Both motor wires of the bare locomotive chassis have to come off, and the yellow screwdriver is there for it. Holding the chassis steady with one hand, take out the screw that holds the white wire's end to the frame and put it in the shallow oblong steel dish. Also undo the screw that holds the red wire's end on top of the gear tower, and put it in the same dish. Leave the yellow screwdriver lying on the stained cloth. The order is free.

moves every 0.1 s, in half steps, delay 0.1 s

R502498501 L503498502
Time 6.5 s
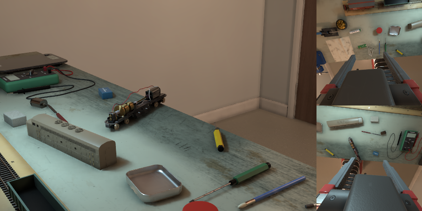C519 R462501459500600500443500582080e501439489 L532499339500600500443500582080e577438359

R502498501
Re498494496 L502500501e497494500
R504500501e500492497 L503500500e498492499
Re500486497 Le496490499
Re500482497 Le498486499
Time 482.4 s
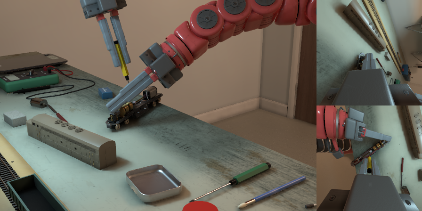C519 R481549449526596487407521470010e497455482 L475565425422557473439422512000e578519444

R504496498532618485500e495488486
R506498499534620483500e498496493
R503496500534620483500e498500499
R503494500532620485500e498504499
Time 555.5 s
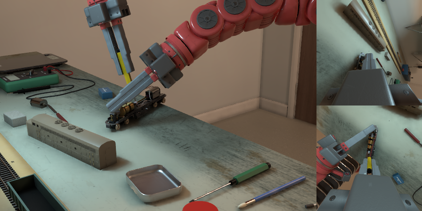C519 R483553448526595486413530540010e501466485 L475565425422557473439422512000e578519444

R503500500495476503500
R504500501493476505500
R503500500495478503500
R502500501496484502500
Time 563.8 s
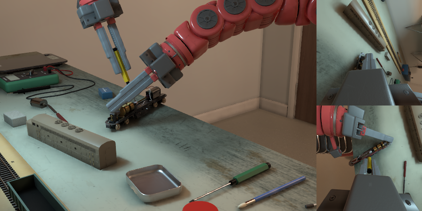C519 R481553449533593483412524459010e499471484 L475565426422557473439422512000e578519444

hold
R503496500512534494500
R503496500524566489500
R503496500534594483500
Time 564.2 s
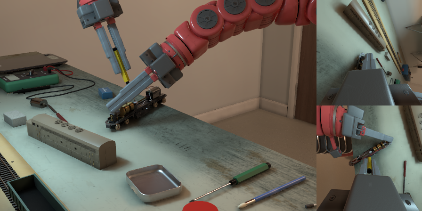C519 R481552449533593483411525463010e499471484 L475565426422557473439422512000e578519444

R504496501536604483500
R504498501538606481500
R504498501538606481500
R505498497536602483500
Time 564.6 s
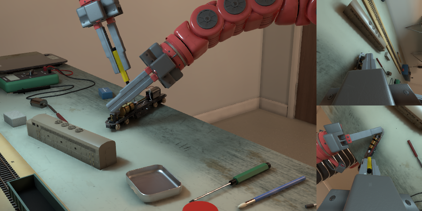C519 R481552449533593483409536520010e499472485 L475565426422557473439422512000e578519444

R505498497535598482500e498500496
R506498499535596482500e491486498
R506498502535600482500
R503496500525574487500
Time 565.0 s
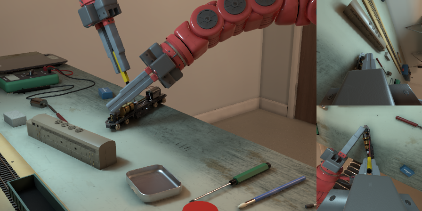C519 R481553449533593484439534571010e499472484 L475565426422557473439422512000e578519444

R501496498511530496500
R503496500500498500500
R503498500496488502500
hold
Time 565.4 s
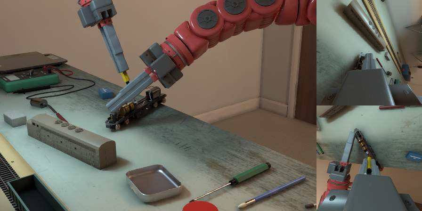C519 R481552449533593484463529588010e498471484 L475565426422557473439422512000e578519444

hold
hold
hold
R506500499
R506502499
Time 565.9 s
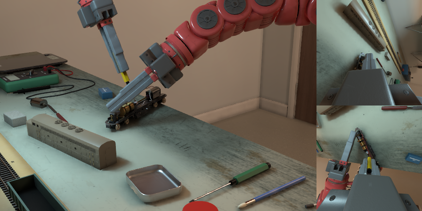C519 R481552449533593484459530586010e498471484 L475565426422557473439422512000e578519444

R506502499
R506500499
hold
hold
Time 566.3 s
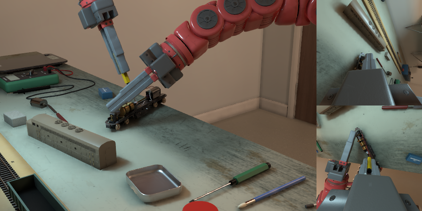C519 R482553449533593483459530586010e499471484 L475565426422557473439422512000e578519444

hold
R504500501
hold
R506500499
hold
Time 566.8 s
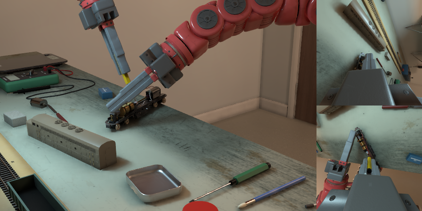C519 R482553449533593483459530586010e499471485 L475565426422557473439422512000e578519444

hold
hold
hold
hold
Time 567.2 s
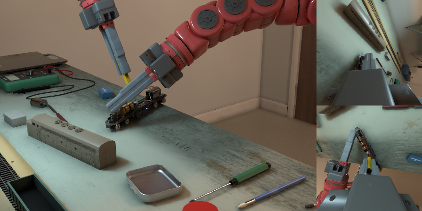C519 R482554449533593484459530586010e499471485 L475565426422557473439422512000e578519444

hold
R503498500
hold
hold
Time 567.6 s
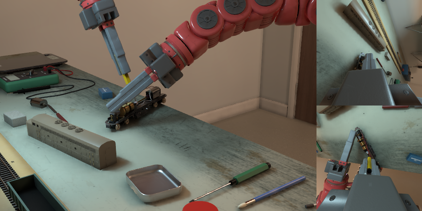C519 R482554449533593483459530586010e499471485 L475565426422557473439422512000e578519444

hold
hold
R504498501499498502500
R503498500499494502500
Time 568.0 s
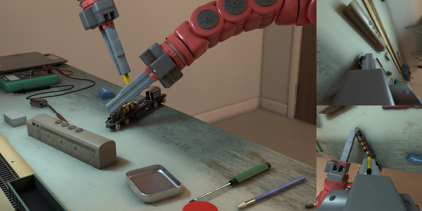C519 R482554449533593483459530586010e499471484 L475565426422557473439422512000e578519444

R504498501498490503500
R504498501496490502500
hold
hold
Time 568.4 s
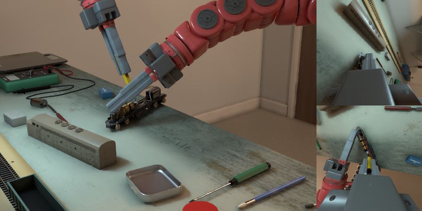C519 R482554449533593483455531584010e499471485 L475565426422557473439422512000e578519444

R503498500500498500500
hold
hold
hold
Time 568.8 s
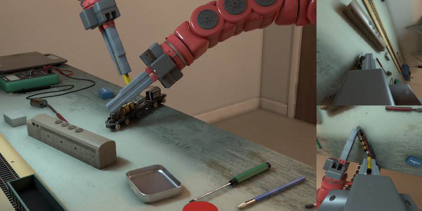C519 R482554449533593483454531583010e499471485 L475565426422557473439422512000e578519444

R503498500499496502500
R503498500499492502500
R503498500496490502500
R503498500496490502500
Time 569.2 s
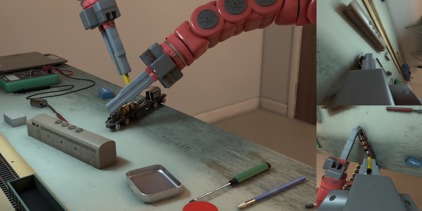C519 R482554449533593484452531582010e499471485 L475565426422557473439422512000e578519444

hold
R503498500499496502500
hold
hold
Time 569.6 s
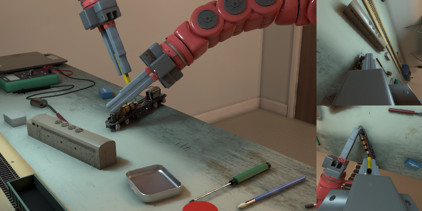C519 R482554449533593483448532579010e499471485 L475565426422557473439422512000e578519444

hold
hold
R503498500499496502500
R501498498497492500500
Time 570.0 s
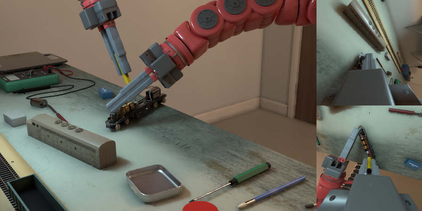C519 R482554449533593484448532579010e499471485 L475565426422557473439422512000e578519444

R503498500496490502500
R503498500496490502500
R504498498498492503500
hold
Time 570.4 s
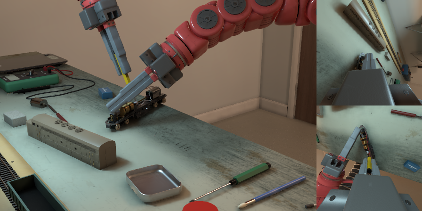C519 R482554449533593483444533576010e499471485 L475565426422557473439422512000e578519444

hold
hold
hold
hold
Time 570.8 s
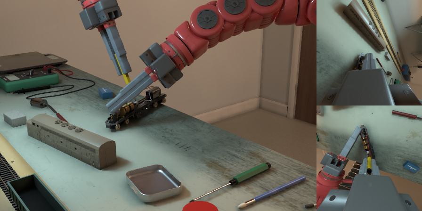C519 R482554449533593484443533575010e499471484 L475565426422557473439422512000e578519444

R503498500499496502500
R503498500499494502500
R502498501496490502500
R503498500496490502500
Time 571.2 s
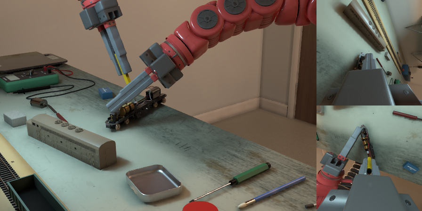C519 R482554449533593484441534573010e499471484 L475565426422557473439422512000e578519444

hold
R504498501499496502500
hold
hold
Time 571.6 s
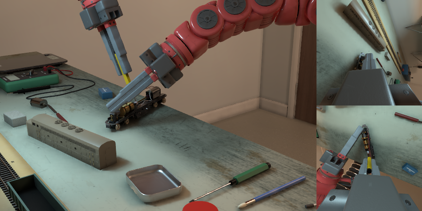C519 R482554449533593483438534570010e499471485 L475565426422557473439422512000e578519444

R503498500
hold
hold
hold
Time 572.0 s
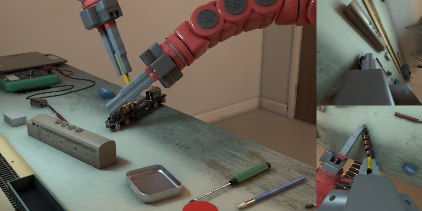C519 R482554449533593484438534570010e499471485 L475565426422557473439422512000e578519444

hold
hold
hold
hold
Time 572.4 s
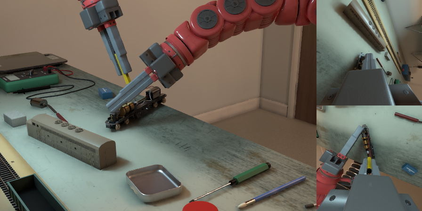C519 R482554449533593484438534570010e499471485 L475565426422557473439422512000e578519444

hold
R503498500497492500500
R504498501495486503500
R506498499493480505500
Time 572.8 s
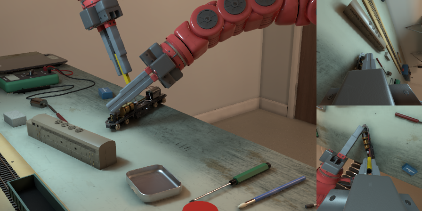C519 R482554449533593483436535569010e499471485 L475565426422557473439422512000e578519444

R504498498493478505500
hold
hold
hold
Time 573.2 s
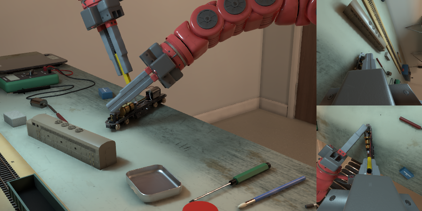C519 R482554449533593484429535561010e499471484 L475565426422557473439422512000e578519444

hold
R503498500496492502500
R502498501493486502500
R502498501492480504500
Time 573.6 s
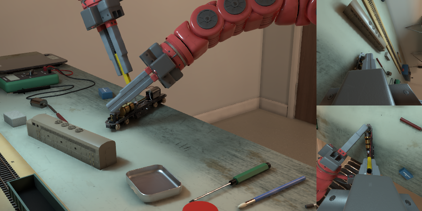C519 R482554449533593484427536558010e499471484 L475565426422557473439422512000e578519444

R502498501492478504500
hold
hold
hold
